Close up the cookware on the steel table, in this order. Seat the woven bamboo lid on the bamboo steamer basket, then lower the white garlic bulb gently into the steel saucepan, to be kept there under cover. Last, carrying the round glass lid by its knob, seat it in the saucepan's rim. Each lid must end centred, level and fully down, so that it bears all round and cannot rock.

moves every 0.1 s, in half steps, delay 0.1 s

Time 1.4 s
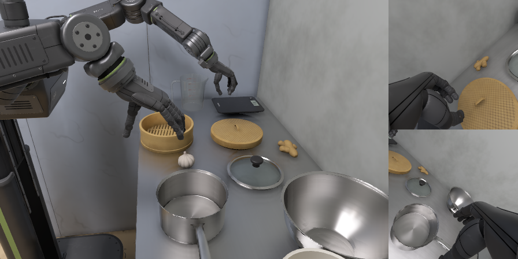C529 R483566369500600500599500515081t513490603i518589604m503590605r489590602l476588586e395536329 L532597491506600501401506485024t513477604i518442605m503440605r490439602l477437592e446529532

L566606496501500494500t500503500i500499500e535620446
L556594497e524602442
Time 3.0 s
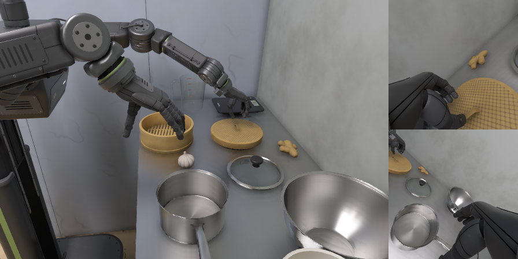C529 R483566369500600500599500515081t513490603i518589604m503590605r489590602l476588586e395536329 L545616490508600501401509485030t513482604i518440606m503439605r490439602l477437592e454552520

hold
L496514502
L495532501t500497500i500504500m500502500r500503500l500502500
L495548501t500495500i500505500m500504500r500505500l500505500
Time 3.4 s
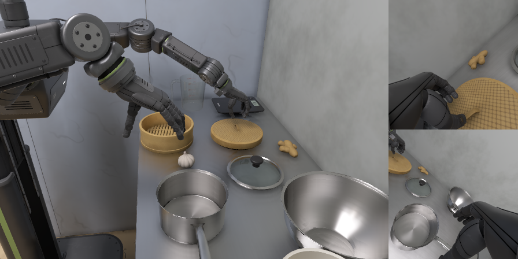C529 R483566369500600500599500515081t513490603i518589604m503590605r489590602l476588586e395536329 L545617490508600501401509485030t513482604i518440606m503439605r490439602l477437592e454553520

L496552502m500504500e499546490
L496546502m500500501e499544490
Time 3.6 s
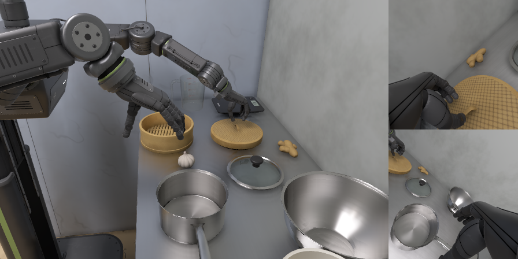C529 R483566369500600500599500515081t513490603i518589604m503590605r489590602l476588586e395536329 L545621490508600501401508485025t513479604i518443606m503441605r490442602l477439592e454555520

L496536502t501491498i500506499m500502500
Lt500498500i500502500m500501500
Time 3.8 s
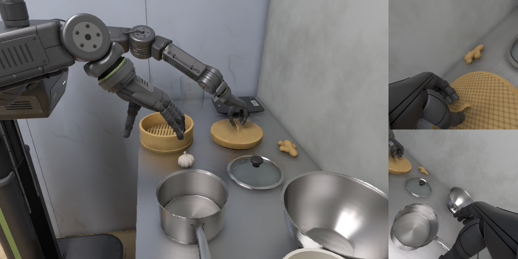C529 R483567369500600500599500515081t513490603i518589604m503590605r489590602l476588586e395536329 L545625490508600501401508485021t513477604i518444606m503443605r490444602l477442592e454559519

L496508502t500501500i500499500m500502500
hold
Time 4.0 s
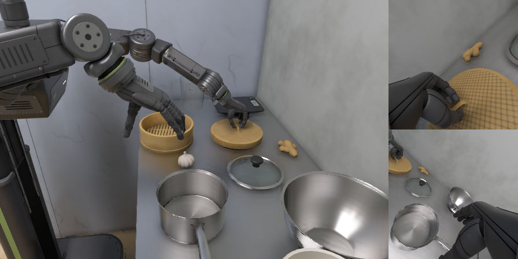C529 R483566369500600500599500515081t513490603i518589604m503590605r489590602l476588586e395536329 L545627490508600501401508485015t513473604i518448605m503443605r490444602l477442592e454561519

Lt499501501i500503500m500503500r500503500l500503500
Lt500498501i500505500m500505500r500505500l500505500
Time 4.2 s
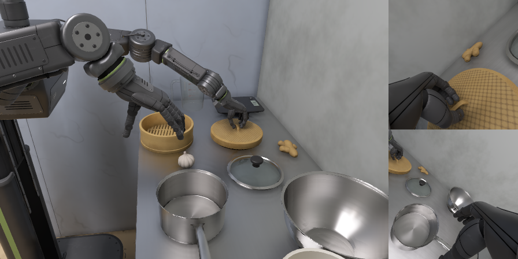C529 R483566369500600500599500515081t513490603i518589604m503590605r489590602l476588586e395536329 L545627490508600501401509485017t513474604i518445605m503444605r490444602l477442592e454561519

Li500505500m500505500r500505500l500505500
Lt500496500i500506500m500505500r500505500l500506500
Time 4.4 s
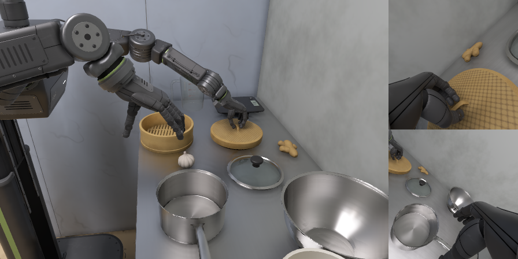C529 R483566369500600500599500515081t513490603i518589604m503590605r489590602l476588586e395536329 L544627490508600501401509485014t513474604i518448606m503446605r490446602l477445592e454561519

Lt500495500i500506500m500505500r500505500l500506500
Lt500495500i500506500m500505500r500505500l500506500
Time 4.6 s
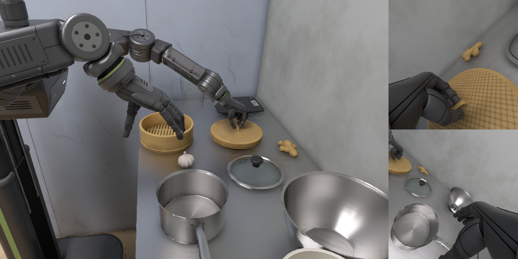C529 R483566369500600500599500515081t513490603i518589604m503590605r489590602l476588586e395536329 L544627490508600501401508485010t513473605i518451606m503449605r490449602l477448592e454561519

Lt500495500i500501500m500505500r500505500l500506500
Lt500498499i500504499m500501499r500506500l500505500
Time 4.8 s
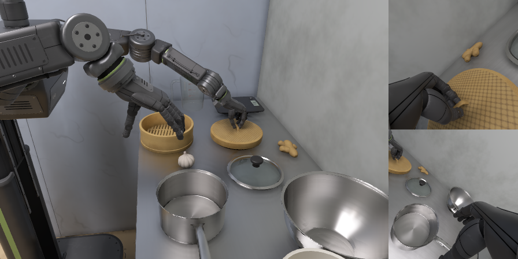C529 R483566369500600500599500515081t513490603i518589604m503590605r489590602l476588586e395536329 L544627490508600501401508485006t513471605i518453606m503452606r490453602l476452592e454561519

Lt501489496i499508497m500503498r500506500l501505500
Lt502481492i499513495m500505497
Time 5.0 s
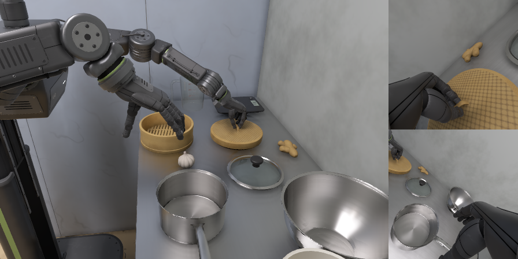C529 R483566369500600500599500515081t513490603i518589604m503590605r489590602l476588586e395536329 L544627490508600501401508485005t513471605i518453606m503453606r489456602l476455592e454561519

Lt503475489i499515494m500507497
L496488502i499515493
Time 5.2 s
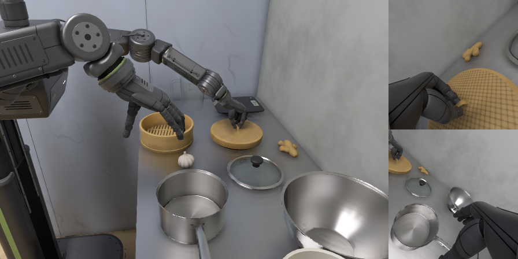C529 R483566369500600500599500515081t513490603i518589604m503590605r489590602l476588586e395536329 L544627490508600501401508485003t513469604i518454606m503453605r489459603l477458592e454561519

L496474502t502478490i497516493
L496452502m501508496
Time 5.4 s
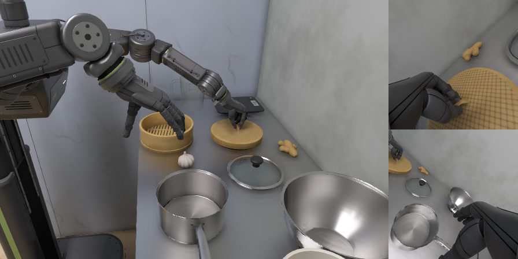C529 R483566369500600500599500515081t513490603i518589604m503590605r489590602l476588586e395536329 L544627490508600501401508485002t514468604i521454606m503453606r490460602l477459592e454561519

L496434502t503477490i493513494
L496424502
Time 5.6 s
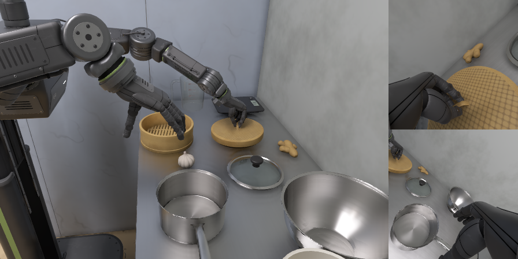C529 R483567369500600500599500515081t513490603i518589604m503590605r489590602l476588586e395536329 L545625490508600501401508485001t511469604i524458605m503452606r490460602l477459592e454559520

L497424501
L497446501
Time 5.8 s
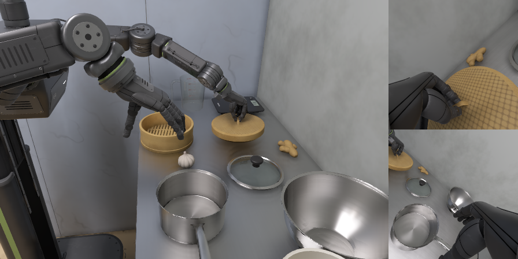C529 R483566369500600500599500515081t513490603i518589604m503590605r489590602l476588586e395536329 L544619490509600501401509485002t512468604i516455606m503452606r490461602l477459592e453555522

Lm501509496r499496502
hold
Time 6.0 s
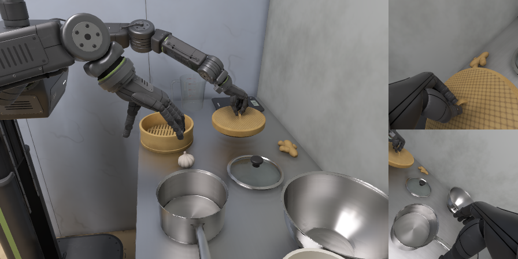C529 R483566369500600500599500515081t513490603i518589604m503590605r489590602l476588586e395536329 L545613490509600501401509485001t513467604i513453606m503453605r490463601l477459592e453553523

hold
hold
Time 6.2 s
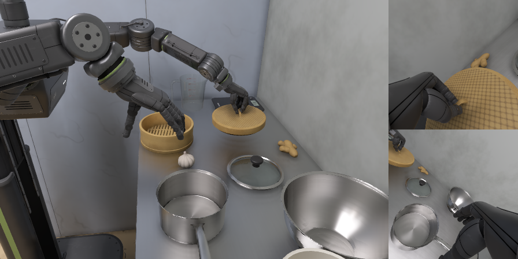C529 R483566369500600500599500515081t513490603i518589604m503590605r489590602l476588586e395536329 L545612490508600501401508485001t513467604i514454606m504453605r490463601l477459592e453552523

L474486501498498499500
L448472497498496499500t501479490i503516493m500507496r500499500e488456539
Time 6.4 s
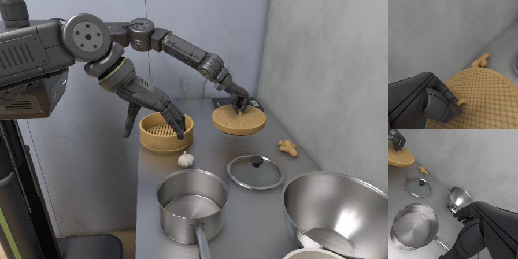C529 R483566369500600500599500515081t513490603i518589604m503590605r489590602l476588586e395536329 L545612490508600501401508485001t514467604i514454606m504454605r489460602l477459592e453552523

L414460495498494499500e480438560
L390454492500492500500e470426564
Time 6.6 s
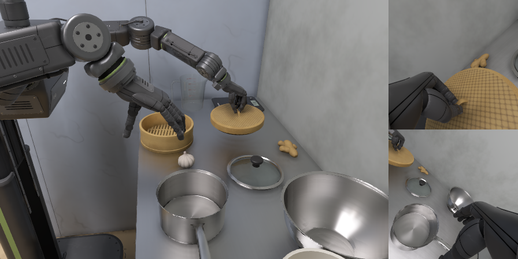C529 R483567369500600500599500515081t513490603i518589604m503590605r489590602l476588586e395536329 L542611490509600501402509484001t514467604i514454606m504454605r489459603l477459592e452549526

L372454490500490500500
L363456487500488500500
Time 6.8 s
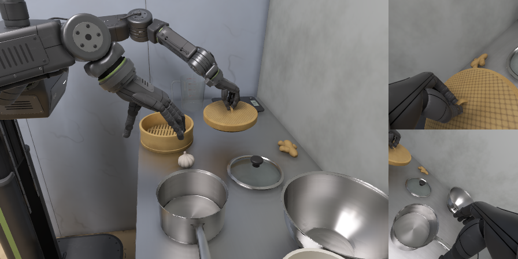C529 R483566369500600500599500515081t513490603i518589604m503590605r489590602l476588586e395536329 L534607489509600501402509482001t514467604i514454606m504454605r489459602l477459592e450543532

L360462488499488502500t499479490i503517493m500506497r500501500
L358468486501490503500e468454541
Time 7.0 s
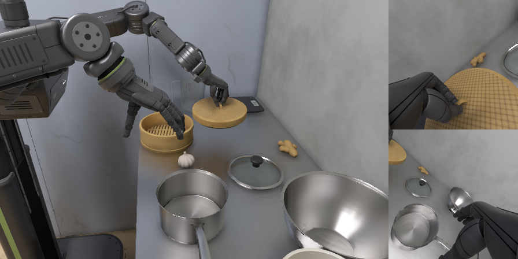C529 R483566369500600500599500515081t513490603i518589604m503590605r489590602l476588586e395536329 L523603488510600501403510479001t514467604i514454606m504454605r489459602l477459592e447538537

L358476486501490503500e471458532
L357486485501490503500e473440509
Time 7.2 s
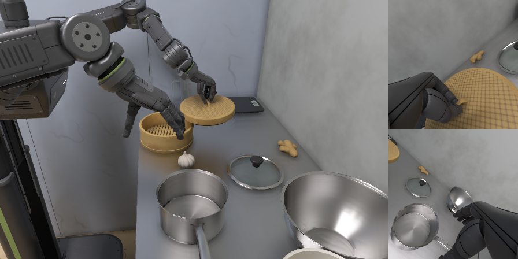C529 R483566369500600500599500515081t513490603i518589604m503590605r489590602l476588586e395536329 L512601487510600501403510476001t514467604i514454606m504454605r489459603l477459592e444534541

L358504486499490502500e478432489
L365520488500490500500e485432470
